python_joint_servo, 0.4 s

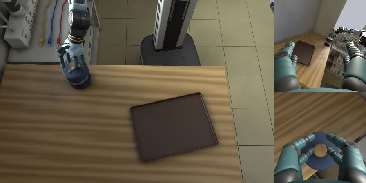R joints 73 122 -85 119 -115 55 -34, 336 -617 174, 38 -41 -83, -73 -68 -1, 24, tips 19 -20 131, 19 20 131, -19 21 131, -19 -21 131. L joints 28 37 3 97 -60 86 -124, 483 191 349, 10 -99 -7, -93 -12 34, 112, tips 19 66 131, 19 -66 131, -19 -66 131, -19 66 131. Torso joints 635. Base. Camera 810 -411 1030, -34 6 -94, 17 99 1
right.servo_j([1.275, 2.131, -1.480, 2.082, -2.009, 0.961, -0.585])
right.gripper.move(0.024)
right.move_thumb(0.019, -0.020, 0.131)
right.move_index(0.019, 0.020, 0.131)
right.move_middle(-0.019, 0.021, 0.131)
right.move_ring(-0.019, -0.021, 0.131)
left.servo_j([0.496, 0.644, 0.056, 1.691, -1.043, 1.500, -2.157])
left.gripper.move(0.112)
left.move_thumb(0.019, 0.066, 0.131)
left.move_index(0.019, -0.066, 0.131)
left.move_middle(-0.019, -0.066, 0.131)
left.move_ring(-0.019, 0.066, 0.131)
torso.move(0.635)
base.move(0.000, 0.000, 0.000)

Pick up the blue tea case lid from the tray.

right.servo_j([1.271, 2.139, -1.480, 2.079, -2.014, 0.963, -0.581])
right.gripper.move(0.025)
right.move_middle(-0.019, 0.016, 0.129)
right.move_ring(-0.019, -0.016, 0.129)
